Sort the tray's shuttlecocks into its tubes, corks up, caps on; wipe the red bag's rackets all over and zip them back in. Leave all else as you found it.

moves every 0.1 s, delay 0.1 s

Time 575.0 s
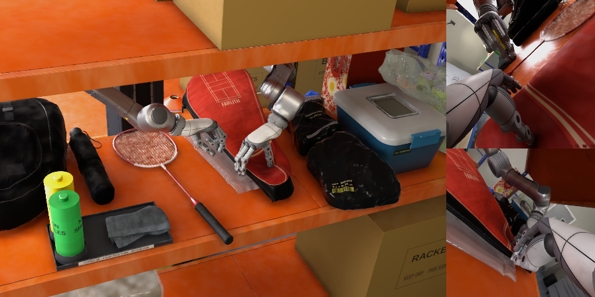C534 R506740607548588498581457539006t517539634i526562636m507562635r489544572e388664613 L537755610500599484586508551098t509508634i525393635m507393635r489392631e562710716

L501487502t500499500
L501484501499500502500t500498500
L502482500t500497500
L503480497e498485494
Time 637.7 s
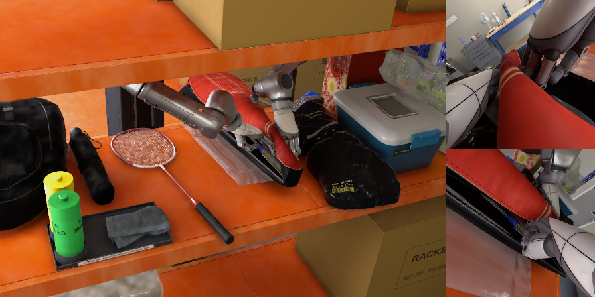C534 R532753617505599487589502546037t528587599i527638621m506644628r486636622e429671608 L559757629493600496462501592088t510503633i521399635m506397635r489403632e583697739

Rt499493504m500503498
Rt498492503m501507495 Lt500498500
Rt499493502m502511491
R503499505499498501500t499496500m503512491
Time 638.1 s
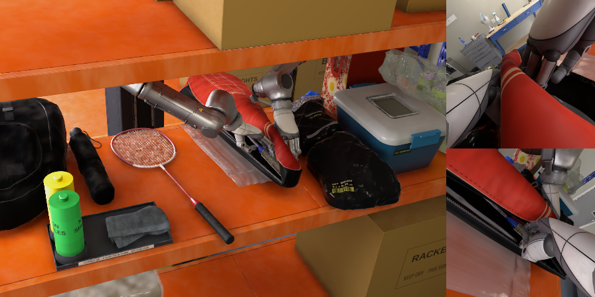C534 R532753617504599487589502546041t526581602i527637622m505640630r485633624e429671608 L559757629493600496462501592087t510502634i521399635m506399635r489404632e583696739

Rt501502495m504513490
Rt502507491m503511493
Rt503510486m501508495
Rt503510485m501506496 Lt500498500
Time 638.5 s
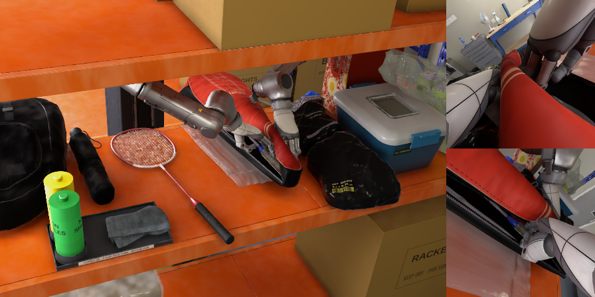C534 R531753617505599487589502546039t528584595i527638622m505641628r485635623e428671608 L558757629494600496462501592087t510502634i521399635m506399635r489404632e583696739

Rt502507492m501509494 Lr500501500
Rt499499507m502512492 Li504501500
Rt498495514m503514491
Rt498494513m504515489 Lt500498500m500501500
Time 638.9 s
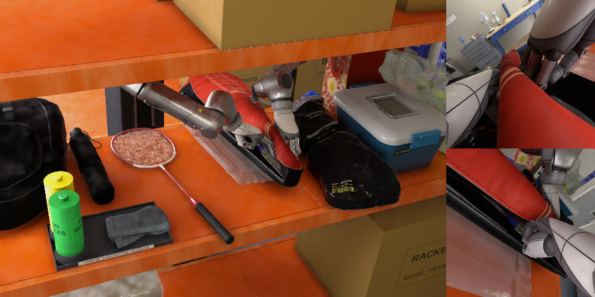C534 R531753617505599487589502546033t529591590i527638621m505642628r485635623e428671608 L559757629493600496462501592086t510501634i521399635m506399635r489404632e583696739

Rt499496508m505517487 Lr500501500
Rt499495506m503509494
Rt499494503m501504497 Li504502501m500501500r500501500
Rt498492504m501502499 Lr500501500
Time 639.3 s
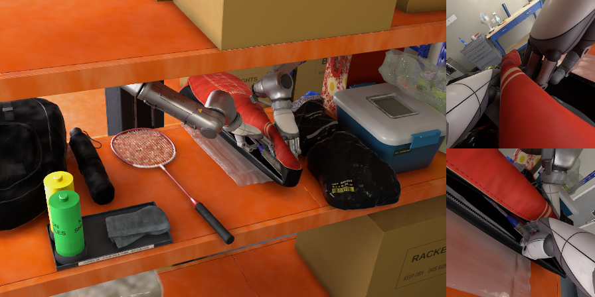C534 R531753617505599487589502546039t527586600i527638621m505643628r485636622e428671608 L559757629493600496462501592085t510501633i521400635m506400635r489405632e583696739

Rt498491504 Lt500498500
R504498505t499494502m502508494
Rt500498499m502512491
Rt501503495m503512491
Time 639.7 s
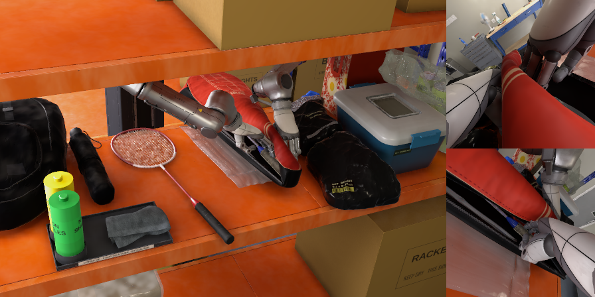C534 R531753617505599487589502546043t526579601i527637622m505640630r485634624e428671608 L559757629493600496462501592084t510500633i521400636m506400635r489406632e583696739

Rm503514490 Lm500501500
Rm501508495
Rm500505497
Rt500500499m500504498 Lr500501500
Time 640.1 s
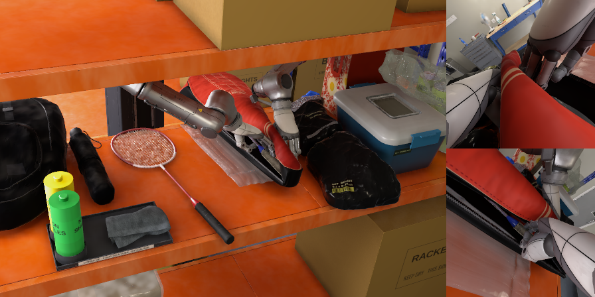C534 R531753617505599487589502546041t527582596i527637622m505641629r485635623e429671608 L559757629494600496462501592083t510500633i521400636m506401635r489406632e583696739

Rt500500498m501506496
Rt500501498m502511493
Rm502514490
Rm503514490
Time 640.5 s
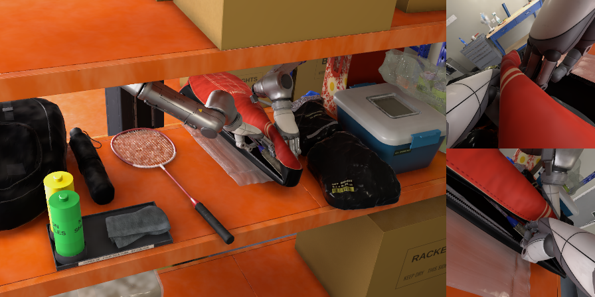C534 R532753617505599487589502546040t528583593i527637622m505641629r485634623e428671608 L559757629493600496462501592083t510500633i521400636m506401635r489407632e583696739

Rm504514490
Rm502509493
R504500506m501505497
R505502507498499502500m501503498
R505504508498500503500m501506496
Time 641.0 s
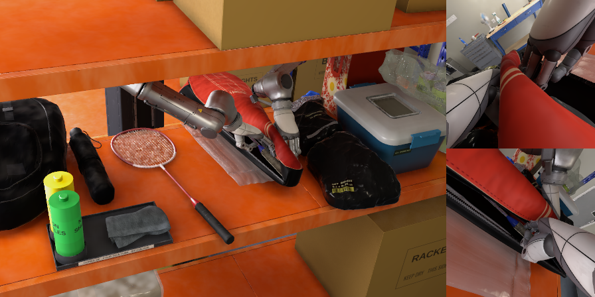C534 R532753617505599487589502546040t528584593i527638621m505642628r485635623e428671608 L559757629493600496462501592083t510500633i521400636m506401635r489407632e583696739

R505505507498499504500m502510493
R504506506497499505500m503514490
R503507505497499505500m503514489
R503506505497498505500m504515489 Lt500498501i504501500
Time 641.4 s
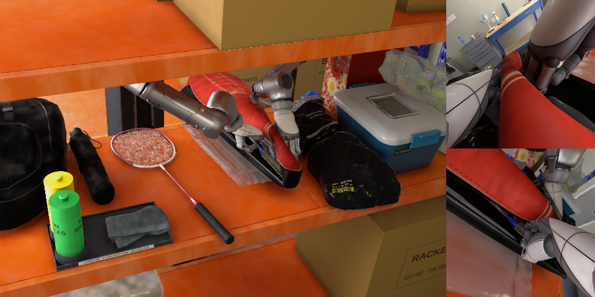C534 R532755618503599486589504545040t528584593i527638622m505642628r485635623e431670609 L559757629493600497461500592083t510500633i521401636m506401635r489407632e583696739

Rm504515488
Rm505515489
hold
Rm506513491
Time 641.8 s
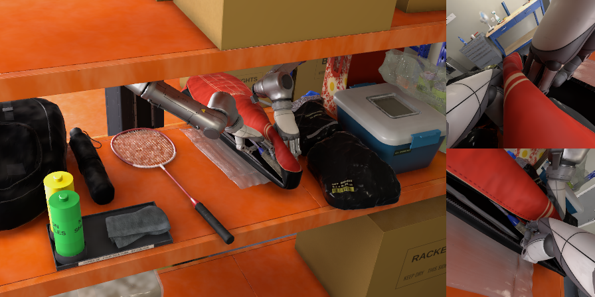C534 R532756617502599485589505545042t528584593i527639621m505645626r485637621e431670609 L559757629493600497461500592083t510500634i521401636m506401635r489407632e583696739

Rm506512491
Rm507511492
Rm507510493
Rm506509493
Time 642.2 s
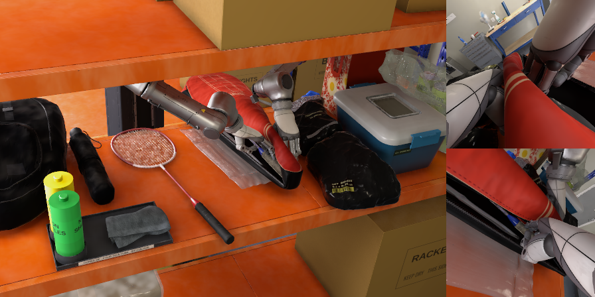C534 R532756617502599485589505545042t528584593i527638621m506646626r486637621e431670609 L559757629493600497461500592083t510500634i521401636m506401635r489407632e583696739

Ri499489507m502490505r502484508
Ri499490507m502489505r503482509
Ri499490506r502482507
Ri499489505r501490502
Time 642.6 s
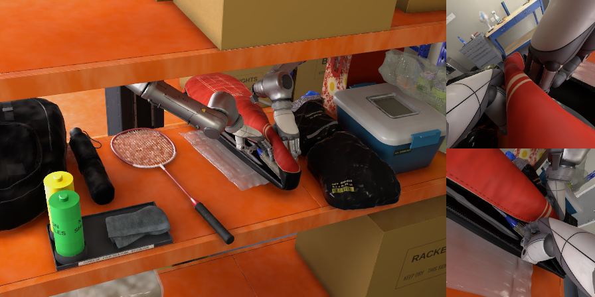C534 R532756618502599485589505545032t528584593i527630627m506634633r488623629e431670609 L559757629493600497462500592083t510500634i521401635m506401635r489407632e583696738

Ri499489505r500494501
Ri499491504
Ri499492503r500499500
Ri499495502
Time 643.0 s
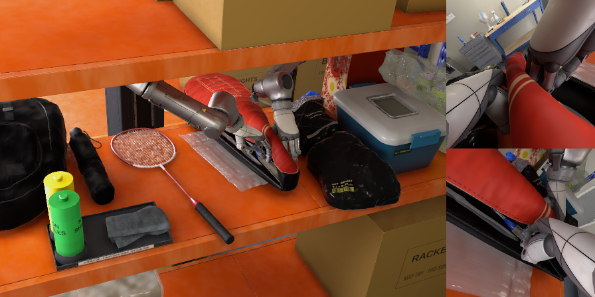C534 R532756618502599485589505546023t528583594i525616634m506629635r489612632e431670609 L559757629493600498462500592083t510500634i521401635m506401635r489407632e583696738

Ri499496501
Ri499499501
Ri500503499
Ri501503499
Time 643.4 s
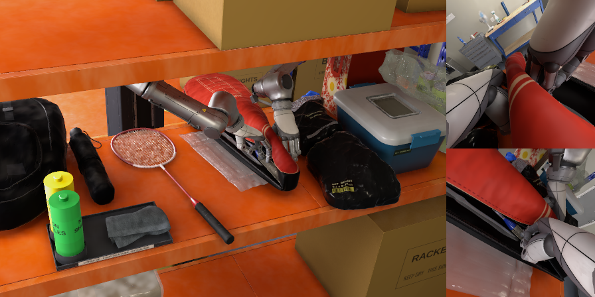C534 R532756618502599485589505546022t527582595i524612635m506628635r489611631e431670609 L559757629493600498462500592083t510500634i521401635m506401635r489407632e583696738

Ri501504499
Ri501509496r498517494
Ri500508497r497518494
Ri500508496r498516494
